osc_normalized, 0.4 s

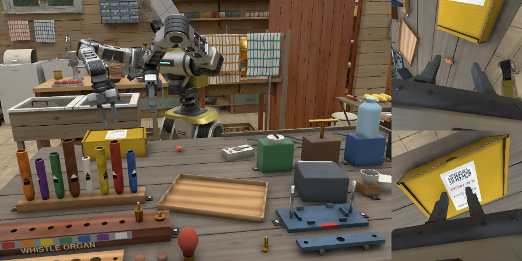R 467 34 121, -3 21 -98, -64 74 18, 34. L 306 107 157, 41 43 -80, -55 -58 -60, 60. Base. Camera 1223 1075 469, -74 -60 -30, -62 78 -2

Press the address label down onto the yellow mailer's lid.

[0.311, -0.024, 0.370, 0.048, -0.072, 0.050, -0.09, 0.000, 0.000, 0.000, 0.000, 0.000, 0.000, -0.10, 0.000, 0.000, 0.000]
